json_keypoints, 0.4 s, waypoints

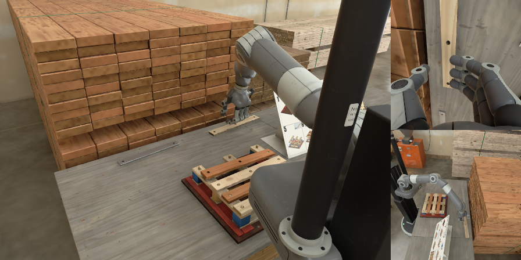R 816 -38 66, 19 8 -98, -90 -38 -20, 45, tips 0 -72 176, 30 -4 167, 0 -4 167, -30 -4 167. Base. Camera -364 429 701, 85 -20 -48, -23 -97 0
{"arm": {"points": [793.3, -47.3, 183.1, 844.9, -25.4, 72.1, 786.2, -50.4, 59.0], "thumb": [0.0, -72.1, 176.2], "index": [30.3, -3.9, 167.1], "middle": [0.0, -3.7, 167.4], "ring": [-30.3, -3.6, 167.4]}, "base": [0.0, 0.0, 0.000]}

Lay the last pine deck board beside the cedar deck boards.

{"arm": {"points": [792.9, -43.9, 128.1, 843.8, -22.2, 16.7, 784.8, -47.3, 4.1], "thumb": [0.0, -72.3, 176.0], "index": [30.3, -3.8, 167.8], "middle": [0.0, -3.9, 167.7], "ring": [-30.3, -3.5, 168.1]}, "base": [-0.2, 0.0, 0.000]}
